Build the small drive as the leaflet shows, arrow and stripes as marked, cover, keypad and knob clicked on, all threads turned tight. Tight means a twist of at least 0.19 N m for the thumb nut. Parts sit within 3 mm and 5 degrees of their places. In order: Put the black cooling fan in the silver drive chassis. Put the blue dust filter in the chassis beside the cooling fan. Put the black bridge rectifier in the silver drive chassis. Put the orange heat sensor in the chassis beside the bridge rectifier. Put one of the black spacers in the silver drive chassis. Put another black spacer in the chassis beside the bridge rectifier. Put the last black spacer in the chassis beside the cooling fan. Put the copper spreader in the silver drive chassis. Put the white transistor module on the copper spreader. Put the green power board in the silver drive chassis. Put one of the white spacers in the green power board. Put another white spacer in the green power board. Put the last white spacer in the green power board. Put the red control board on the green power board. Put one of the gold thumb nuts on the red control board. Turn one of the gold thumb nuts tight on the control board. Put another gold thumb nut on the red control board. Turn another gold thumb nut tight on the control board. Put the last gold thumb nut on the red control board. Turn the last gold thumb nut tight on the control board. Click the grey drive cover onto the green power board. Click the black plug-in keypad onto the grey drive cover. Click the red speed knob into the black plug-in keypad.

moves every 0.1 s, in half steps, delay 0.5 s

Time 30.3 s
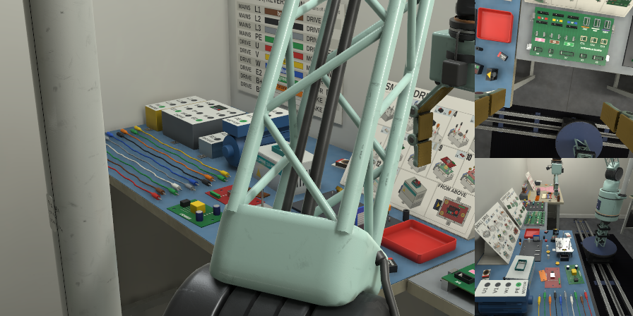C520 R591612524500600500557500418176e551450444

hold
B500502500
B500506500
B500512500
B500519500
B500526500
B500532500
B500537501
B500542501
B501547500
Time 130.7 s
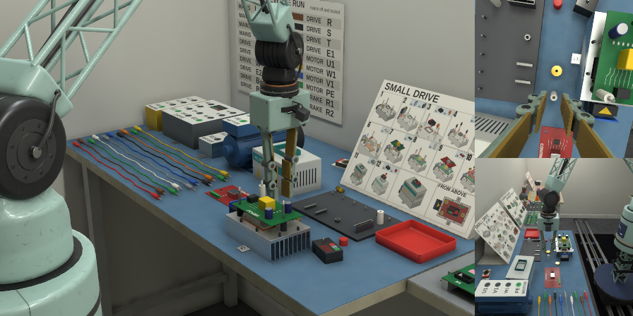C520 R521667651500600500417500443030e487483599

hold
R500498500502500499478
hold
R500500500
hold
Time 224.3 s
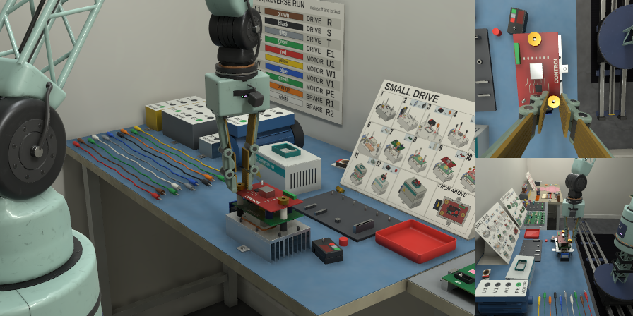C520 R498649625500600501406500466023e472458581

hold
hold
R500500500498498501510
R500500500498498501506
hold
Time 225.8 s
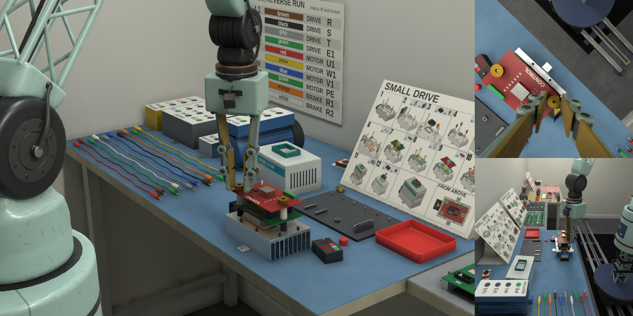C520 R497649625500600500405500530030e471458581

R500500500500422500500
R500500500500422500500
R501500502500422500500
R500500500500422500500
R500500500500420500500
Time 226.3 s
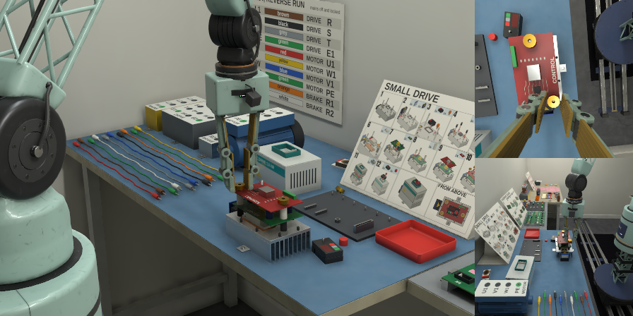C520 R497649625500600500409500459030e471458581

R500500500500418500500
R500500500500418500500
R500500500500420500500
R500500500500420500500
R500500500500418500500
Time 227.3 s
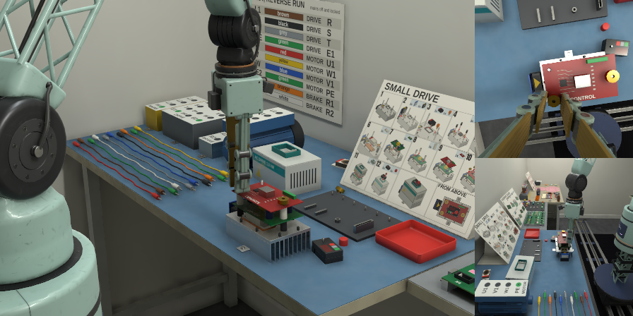C520 R497649625500600500538500408030e471458581

R500500500500420500500
R500500500500420500500
R500500500500420500500
R500500500500420500500
R500500500500422500500
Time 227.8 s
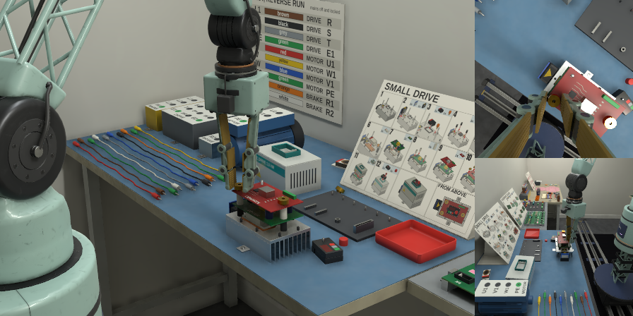C520 R497649625500600500593500462030e471458581

R500500500500422500500
R500500500500422500500
R500500500500422500500
R500500500500422500500
R500500500500422500500
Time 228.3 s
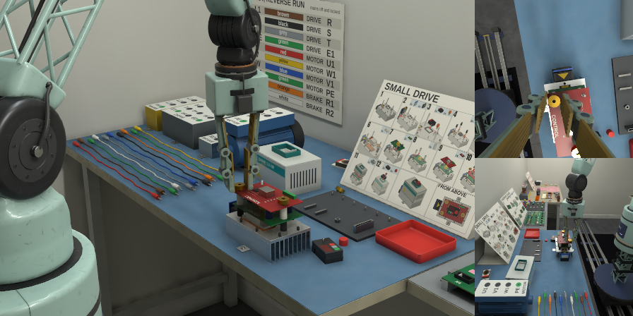C520 R497649625500600500593500537030e471458581

R500500500500422500500
R500500500500422500500
R500500500500422500500
R500500500500420500500
R500500500500430500500
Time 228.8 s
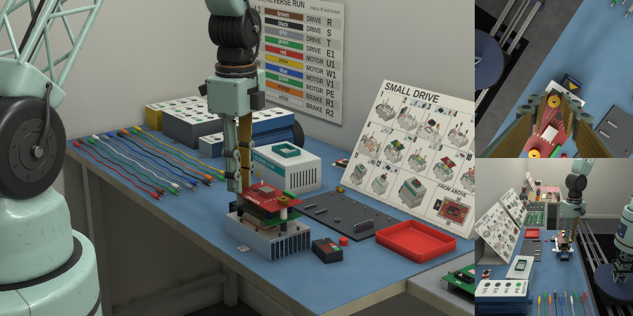C520 R497649625500600500542500591030e471458581

R500500500500462500500
R500500500500490500486
hold
hold
hold
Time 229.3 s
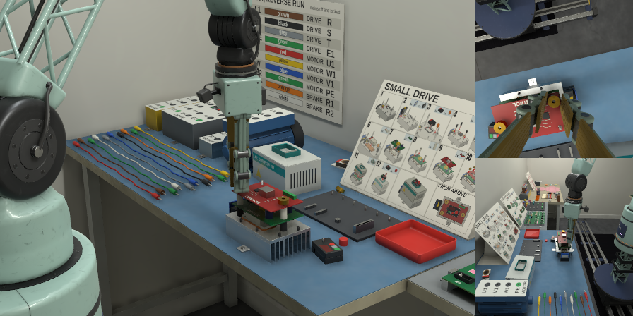C520 R497649625500600500469500595030e471458581

hold
hold
R500500500500510500500
R500500500500540500500
R500500500500568500500
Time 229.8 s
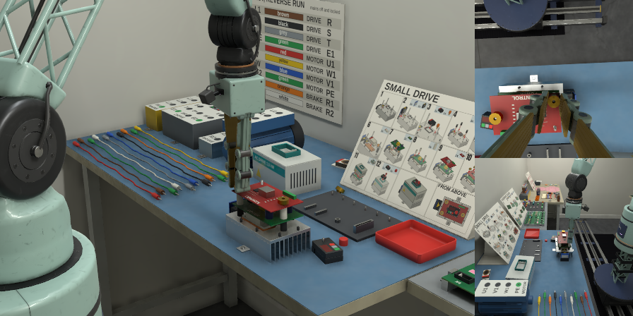C520 R497649625500600500460500591024e471458581

R502500499500578500500
R502500499500578500500
R502500499500578500500
R500500500500578500500
R500500500500578500500
R502500499500578500500
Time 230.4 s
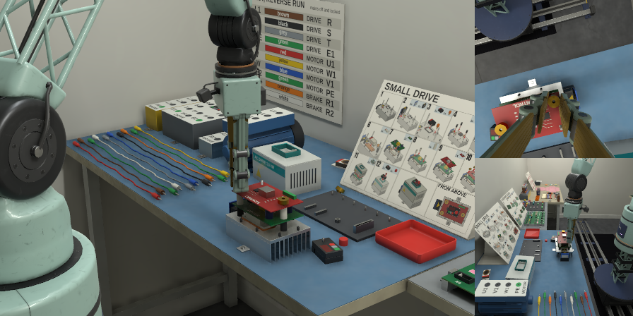C520 R497649625500600500487500599023e471458581

R502500499499580498500
R502500499499580498500
R500500497500578500500
R500500497501578502500
R500500497500578500500
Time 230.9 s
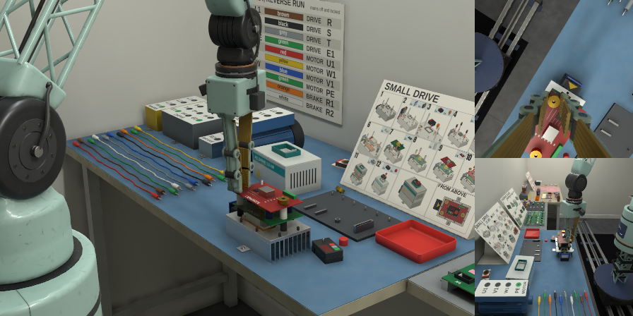C520 R497649625500600500558500581023e471458581

R500500497497578500500
R499500498497578500500
R499500498500580500500
R499500498500582500500
R500500497500582500500
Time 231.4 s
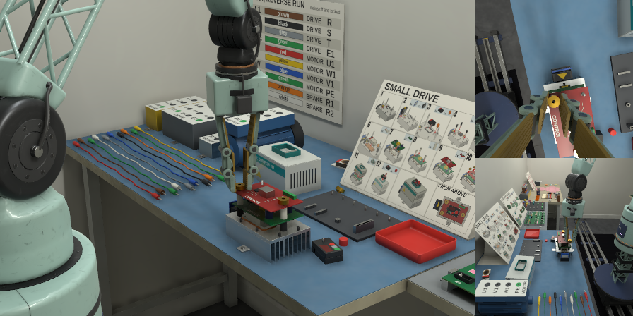C520 R498649625500600501599500511023e471458581

R499500498498582501500
R499500498498582501500
R499500498500582500500
R499500498500582500500
R499500498500580500500
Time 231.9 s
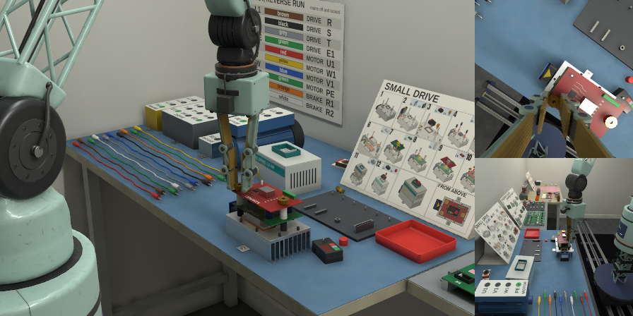C520 R498649625500600500580500439023e471458581

R499500498500582500500
R499500498500582500500
R499500498501580502500
R499500498501580502500
R499500498500580500500
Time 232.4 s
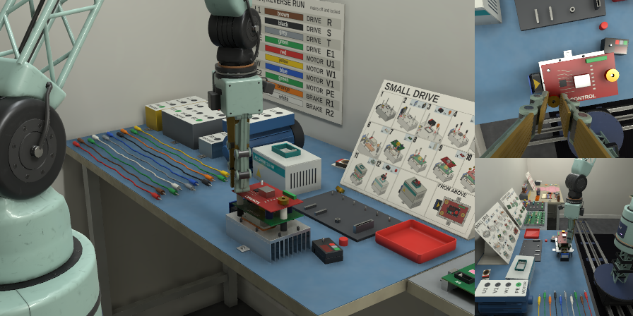C520 R498649625500600500521500402023e471458582

R500500500497578500490
R500500500498576501500
R498500501501578502500
R500500500500580500500
R500500500500578500500
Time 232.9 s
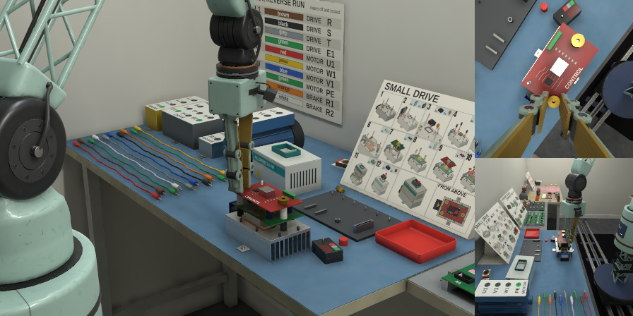C520 R498649625499600501446500416023e472458581

R500500500500578500500
R500500500500578500500
R500500500500568500500
R500500500500538500500
hold
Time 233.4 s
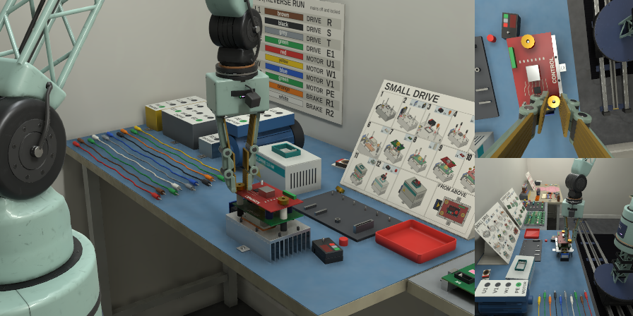C520 R498649625500600500403500476023e472458581

hold
R500500500500500500510
R500500500500500500506
hold
hold
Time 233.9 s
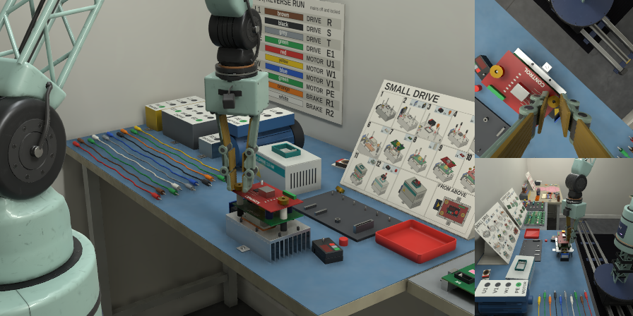C520 R497649625500600500407500536023e471458581

hold
hold
hold
hold
hold
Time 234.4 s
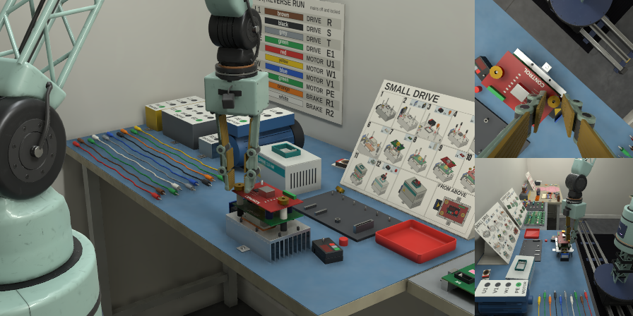C520 R497649625500600500407500536033e471458581

R500500500500476500500
R500500500500444500500
R500500500500426500500
R500500500500422500500
R500500500500420500500
R500500500500420500500
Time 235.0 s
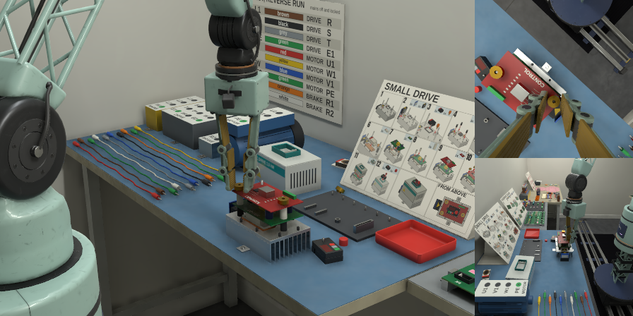C520 R497649625500600500405500530029e471458581

R500500500500422500500
R500500500500422500500
R500500500500422500500
R500500500500422500500
R500500500500422500500
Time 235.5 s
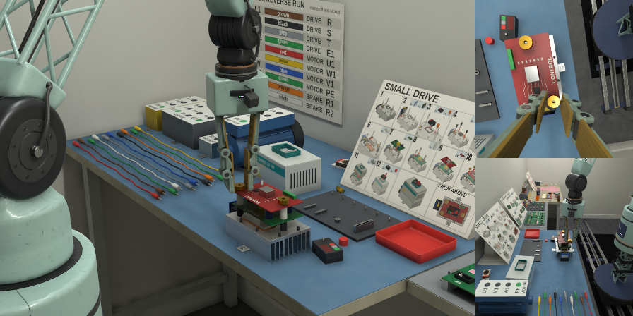C520 R497649625500600500407500465029e471458581

R500500500500420500500
R500500500500418500500
R500500500500418500500
R500500500500418500500
R500500500500418500500
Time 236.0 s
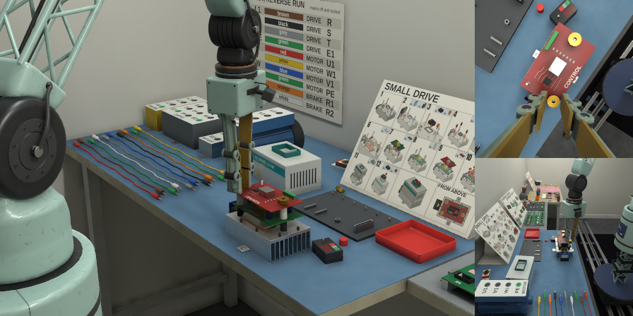C520 R497649625500600500456500410029e471458581

R500500500500418500500
R500500500500420500500
R500500500500420500500
R500500500500418500500
R500500500500418500500
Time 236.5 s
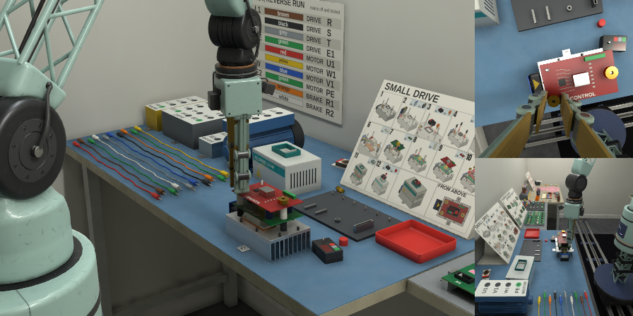C520 R497649625500600500540500408029e471458581

R500500500500418500500
R500500500500418500500
R500500500500420500500
R500500500500422500500
R500500500500422500500
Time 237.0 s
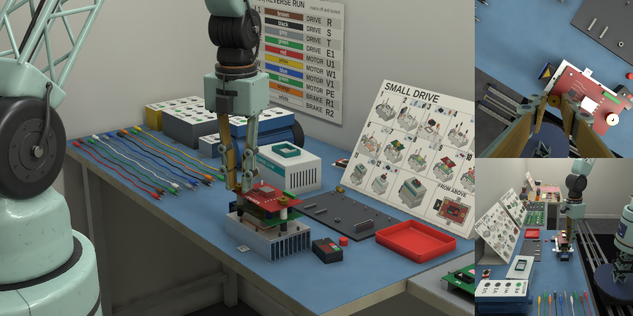C520 R497649625500600500590500456029e471458581

R500500500500422500500
R500500500500422500500
R500500500500422500500
R500500500500422500500
R500500500500420500500
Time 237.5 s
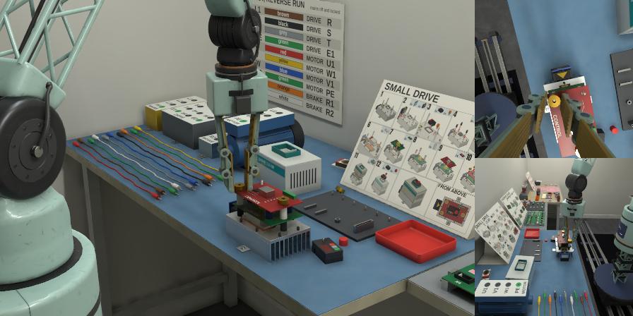C520 R497649625500600500595500531029e471458581

R500500500500420500500
R500500500500422500500
R500500500500422500500
R500500500500422500500
R500500500500424500500
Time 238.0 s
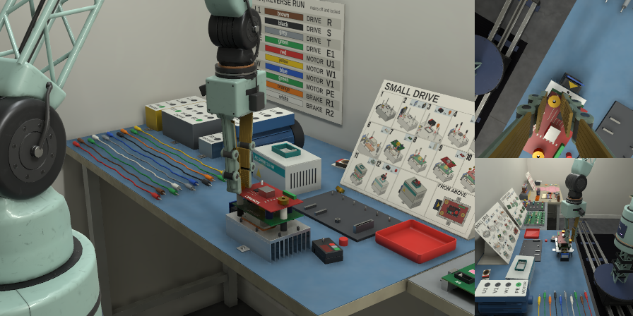C520 R497649625500600500548500588029e471458582

R500500500500448500500
R500500500500480500486
hold
hold
hold
